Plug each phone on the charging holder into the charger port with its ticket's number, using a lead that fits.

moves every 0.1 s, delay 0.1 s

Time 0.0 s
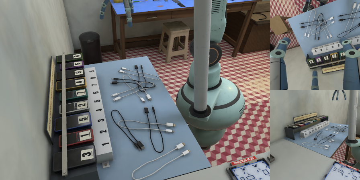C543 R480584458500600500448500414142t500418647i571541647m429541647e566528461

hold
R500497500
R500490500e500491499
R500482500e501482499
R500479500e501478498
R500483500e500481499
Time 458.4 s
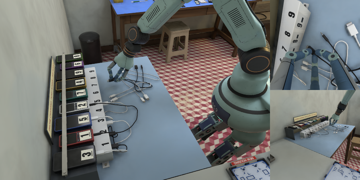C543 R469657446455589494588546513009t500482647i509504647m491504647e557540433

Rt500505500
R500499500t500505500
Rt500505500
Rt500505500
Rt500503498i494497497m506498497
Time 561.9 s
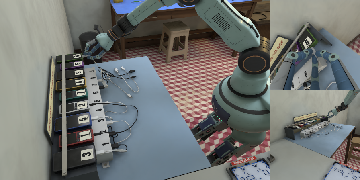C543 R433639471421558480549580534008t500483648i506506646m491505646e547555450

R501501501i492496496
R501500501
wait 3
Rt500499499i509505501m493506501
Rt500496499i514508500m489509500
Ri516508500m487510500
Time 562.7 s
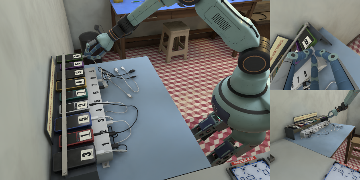C543 R434640471421558480549580534008t500483648i507505646m490503646e547554451

Ri508504500m489509500
Ri501500500
hold
hold
R501500500m500501501
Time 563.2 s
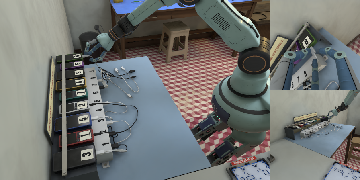C543 R434639471421557480549580534030t500479647i519511646m477514646e547554451

Rm501500501
R502499500m502499501
R502498501m503498501
R505494502m503498500
R507489502m504498500
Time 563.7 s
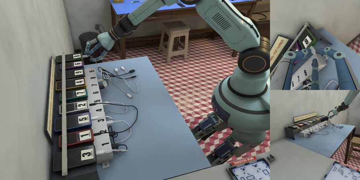C543 R435639472421557480549580534029t500479647i518510646m478513648e547554451

R511483502m504498499
R514477503
R516473504m501499500
R517471505
R516473504
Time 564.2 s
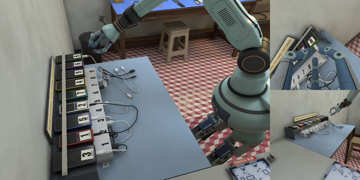C543 R442627473421557480549580535026t500479647i518510646m482511647e554546449

R513477504
R507487503
hold
hold
hold
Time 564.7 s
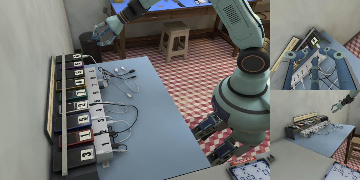C543 R446619475421558480549580535026t500479647i518510646m482511647e560540448

R502501492505492498500t500494500i505503501m495503500
R503501484510483496500t500485500i513508501m487507500
R504502480514478494500
R505505477517475493500
R505506475518473492500
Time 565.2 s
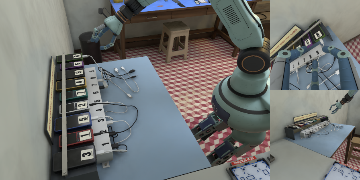C543 R448621468431566471542569559051t500466647i529517647m471517647e559541447

R505506475518472491500
R505507476518473491500
R505508476518474491500
R504509475518474491500
R504510475519474490500
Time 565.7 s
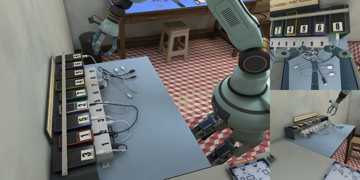C543 R452625455458586470512538592056t500464647i531518647m469518647e555543443

R505511475519474490500
R505513475519475489500
R505515475520476489500
R505516475520476489500
R505517478517479489500
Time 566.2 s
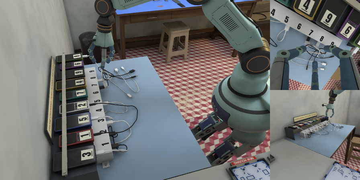C543 R456633442486599492470504595056t500464647i531518647m469518647e549549434

R504517482514483491500
R502511490508490495500
hold
hold
hold
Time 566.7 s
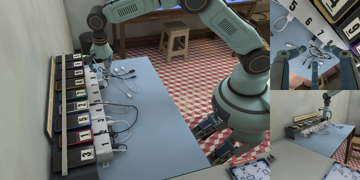C543 R458638436496600507451492587056t500464647i531518647m469518647e544554427

R498503493505498500500
R497505486510496499500
R496506482512495499500
R496507483512495500500
R497507484511495500500
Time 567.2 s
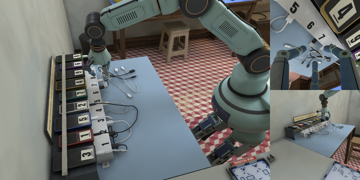C543 R456640431496598520446481582056t500464647i531518647m469518647e543555423

R498506485511496500500
R498504490507497500500
hold
hold
hold
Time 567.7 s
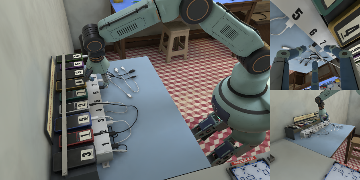C543 R455642426494595532442471576056t500464647i531518647m469518647e542558416

Ri493496500m507496500
Ri496497502m505497502
Ri496497502
Ri496497501m505497501
Ri494497500m506496500
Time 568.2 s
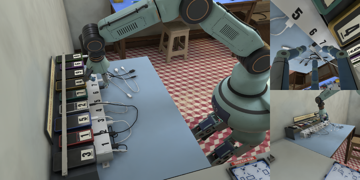C543 R455642426494595532442471576049t500464647i527515649m474515649e542558416

Ri493496500m507496500
Ri493496499m507496499
Ri493496499m508496498
Ri492496498m508496498
Ri493496499
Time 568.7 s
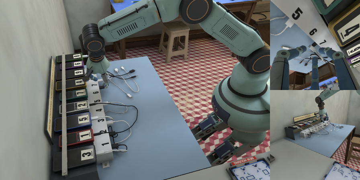C543 R455642426494595532442471576033t500464647i517510648m484509648e542558416

Ri496497499m503498499
hold
R500501500
R501509500
R501517501
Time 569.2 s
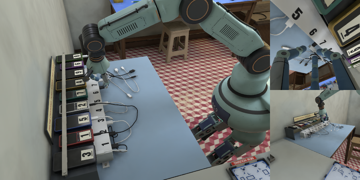C543 R455642426494595532442471576026t500464647i512507647m488507647e542558416

R501518502
R500515504
R500509508
R501505510
R504503510
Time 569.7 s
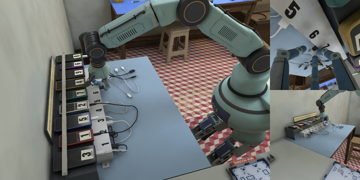C543 R456650429494595532442471576026t500464647i512507647m488507647e540560417

R506502510
R507501509
R508502508
hold
hold
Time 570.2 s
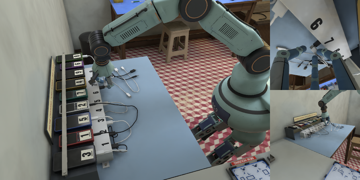C543 R459651434494595532442471576026t500464647i512507647m489506646e542557419

R500500500
hold
hold
hold
R498499502497511502500
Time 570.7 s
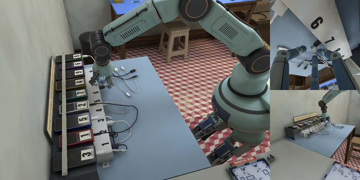C543 R459651434494595532442471576026t500464647i512507647m489506646e542557419

R496498505494519504500
R495500508496514503500
R497502509
R498503507
R498503505
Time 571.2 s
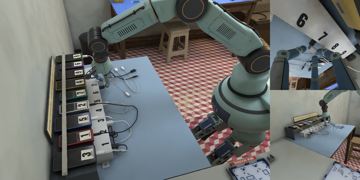C543 R457651437496596528458473587026t500464647i512507647m488506646e540559422

R499502503i499500500
hold
hold
hold
hold
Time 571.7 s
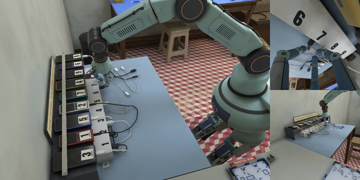C543 R457652438496596528458473587026t500464647i512507647m488506646e540559422

hold
hold
hold
hold
hold
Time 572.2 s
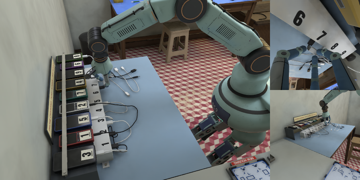C543 R457652438496596528458473587026t500464647i512507647m488506646e540559422

R499498503
R497497505
R496498506
R496500506
R496502505
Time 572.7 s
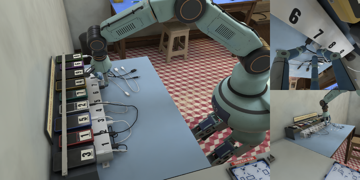C543 R456651440496596528458473587025t500464647i512507647m488506646e539560423

R497503504
hold
R499501501
hold
R500500500
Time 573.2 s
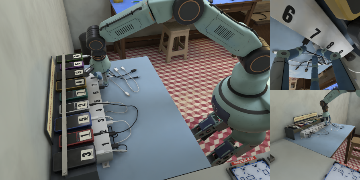C543 R455652441496596528458473587025t500464647i512507647m488506646e538562424

hold
hold
R499497501498505503500
R498495501496511505500
R497496502496513505500
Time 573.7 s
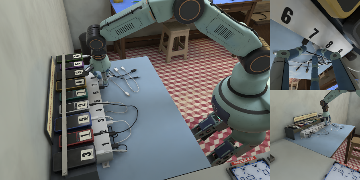C543 R454651441495596526463474589025t500464647i512507647m488506646e539561424

R495498504496512505500
R495500505496512506500
R496500505496512506500
R498500503
R499500501499502501500
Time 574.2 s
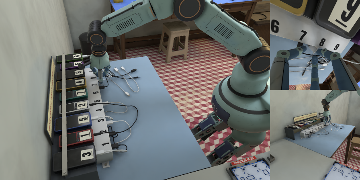C543 R452650443491597520487479597025t500464647i512507647m488506646e539560426

hold
hold
hold
R500503502499501501500
R500505504497502502500
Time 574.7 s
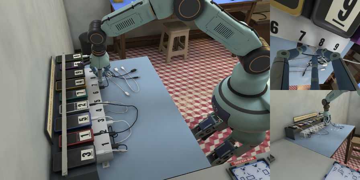C543 R452651443490598520487479597025t500464647i512507647m488506646e539560427

R501506505496502503500
R501506504496502503500
R502506503
R501505503
hold
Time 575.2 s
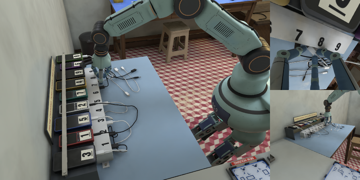C543 R452654445487598515491484598025t500464647i512507647m488506646e540559429

hold
hold
hold
Ri497498500m503499500
Ri494497498m506497499
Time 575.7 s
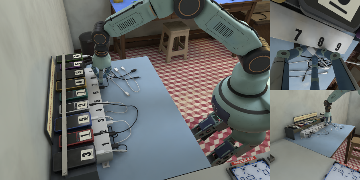C543 R452654445487598515491484598025t500464647i512506647m488506646e540559429

hold
Ri495497498m505498499
Ri492496497m508498498
Ri492497497m508498497
Ri490498496m510498496
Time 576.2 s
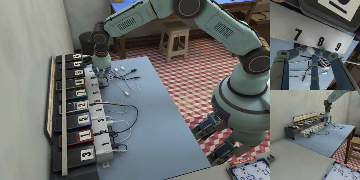C543 R452654445487598515491484598020t500464647i509504647m492503647e540559429

Ri488498495m512499495
Ri487499494m512499494
Ri486500494m513500494
hold
hold
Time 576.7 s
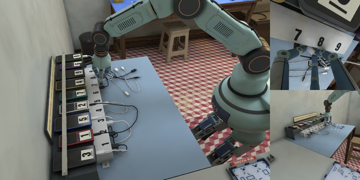C543 R452654445487598515491484598019t500464647i508504647m493504647e540559429

R501499500495501498500i498499499m502499499
R501498501491502497500
R501498503488501496500
R502498502487500495500m503500499
R501498501491500497500
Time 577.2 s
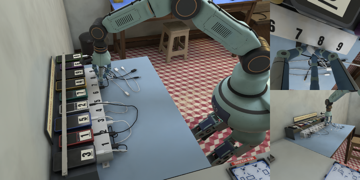C543 R453654445493600502492498600020t500464647i509503647m492503647e539561432

hold
hold
hold
Rt500504500
Rt500503502
Rt500503502m502500499
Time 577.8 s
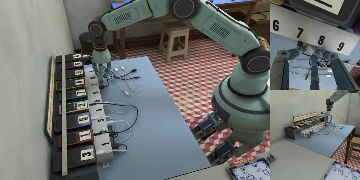C543 R453653445494600496492503600020t500465647i509503647m492503647e538562435

Rt500503502
Rt500506501
Rt500507500i498499499
Rt500508499
hold
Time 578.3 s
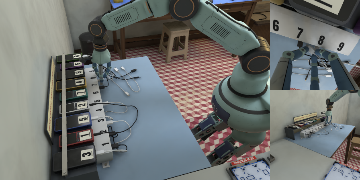C543 R453653445494600496492503600015t500472649i509503647m491503647e538562435

hold
hold
R501498501495499499500t500507498
R501495502490499499500
R502494502488499498500
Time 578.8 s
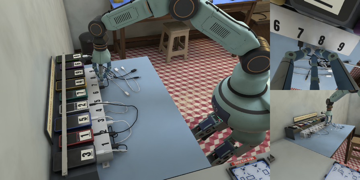C543 R454653445495600494492506599011t500479648i509503647m491503647e538563435

R503493502487500497500m502500499
R504493501487500496500
R505493501487500495500
R506492499487500497500
R507493498489500499500
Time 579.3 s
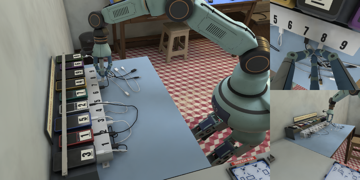C543 R456649445502596471492529595007t500484646i509503647m491503647e536567442

R508493497491500499500
R508494497493500499500
R505497498496500500500
hold
hold
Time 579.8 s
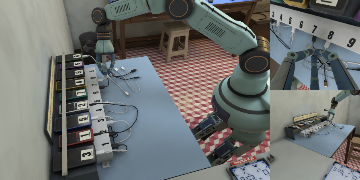C543 R459646444503590457493543590007t500484646i509503647m491503647e537566446

hold
Rt500504500
hold
hold
Rt500504500
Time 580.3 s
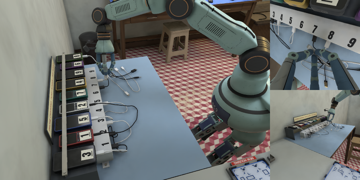C543 R459646444503590457493543590006t500487647i509503647m491503647e537566446

Rt500505500
Rt500505500
hold
hold
hold
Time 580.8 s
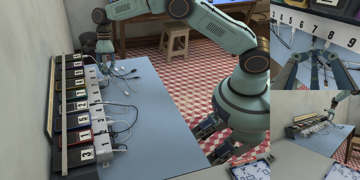C543 R459646444503590457493543590003t500491647i509503648m491503647e537566446

R503498498494500499500
R506496495488500498500
R507496494486502499500
R508496491486504499500
R510495491486507500500
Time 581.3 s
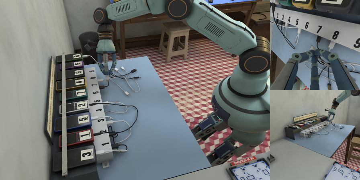C543 R461644442504583445495555583003t500491647i509504648m491503647e537567448

R510496493488508500500
R506498496493505500500
R502499498497502500500
hold
hold
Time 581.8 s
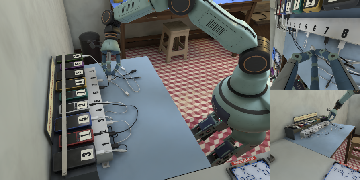C543 R465643438499573432502568573003t500491647i510504648m491504647e540564450

hold
R504499503499507500500
R507497507498513500500
R509495509498516501500
R508495509498516501500
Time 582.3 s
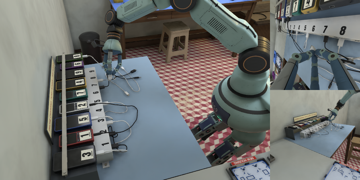C543 R466642439492572431509570571003t500491647i510504648m491504647e543560450

R508496510498516501500
R507498511498516500500
R506498512498516500500
R505499512498516501500
R504499513498516502500
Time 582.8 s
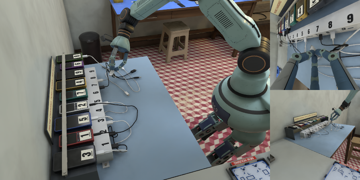C543 R469640445470569434529573562003t500491647i510504648m491504647e551550451

R504500513498516502500
R503501514498516502500
R502502514498516502500
R502502514498516502500
R502503515498516502500
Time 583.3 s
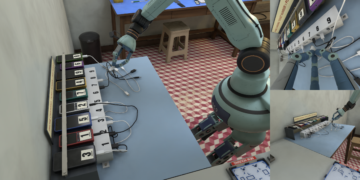C543 R470640452449564443543577548003t500491647i510503648m491504647e557544451

R501504516498515503500
R501505517497515504500
R501507519497516505500
R500509520498516505500
R499512519498515505500
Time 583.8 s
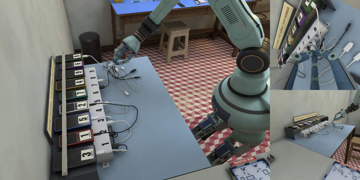C543 R470642462430557457549582530003t500491647i510504648m491503647e559542452

R498516517497514506500
R497521513498512507500
R495524508498510506500
R492522498499506504500
R490518490
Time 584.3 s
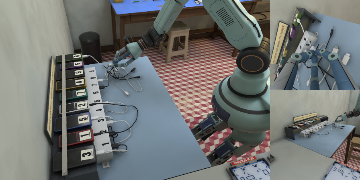C543 R468651470416547473545588514003t500491647i510503648m491503647e554548456

R487512484
R486507482
R492503488
R498502496
hold
